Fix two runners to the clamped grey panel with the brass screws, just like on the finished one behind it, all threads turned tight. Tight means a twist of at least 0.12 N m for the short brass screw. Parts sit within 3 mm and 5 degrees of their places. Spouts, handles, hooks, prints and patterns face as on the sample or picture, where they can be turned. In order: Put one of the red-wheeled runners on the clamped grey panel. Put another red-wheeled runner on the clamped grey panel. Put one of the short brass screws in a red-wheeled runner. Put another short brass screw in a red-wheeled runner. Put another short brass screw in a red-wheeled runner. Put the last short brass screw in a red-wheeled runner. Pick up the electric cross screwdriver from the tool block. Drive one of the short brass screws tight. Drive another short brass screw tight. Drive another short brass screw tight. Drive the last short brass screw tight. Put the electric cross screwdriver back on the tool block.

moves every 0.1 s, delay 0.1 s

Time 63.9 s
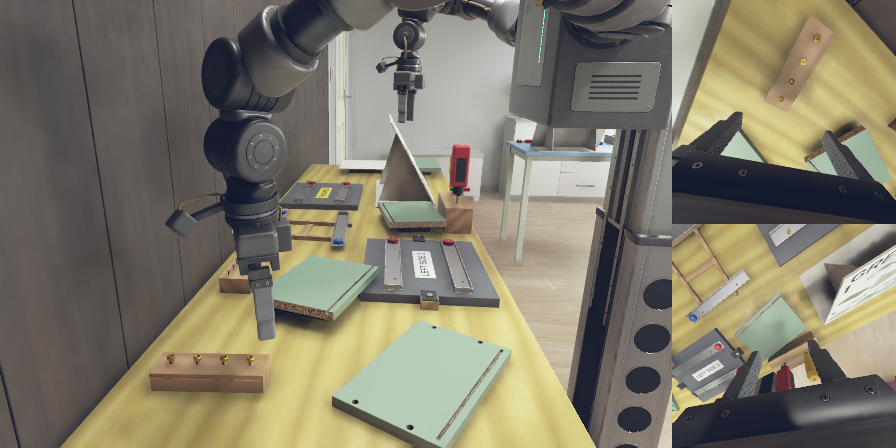C517 R549530583500600500541500591064e586443628 L475574389502600505477495597110e519471360

L493493494496506502500
L496496497498503501500
hold
hold
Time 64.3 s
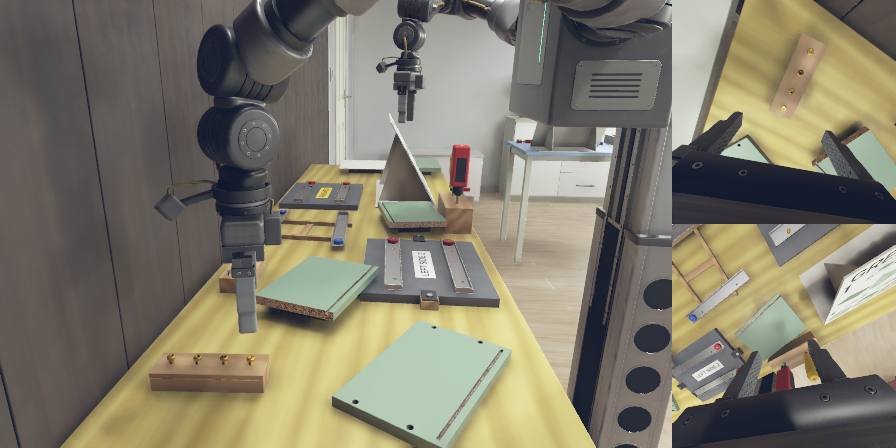C517 R549530583500600500541500591064e586443628 L472572388500600500484500599110e517467363

L500500500
hold
L500501500500501500500
L500510500500503500500
L500521499499506500460e497517502
Re501500500 L500528499499507500460e499525501
L500528500500507500460e499525502
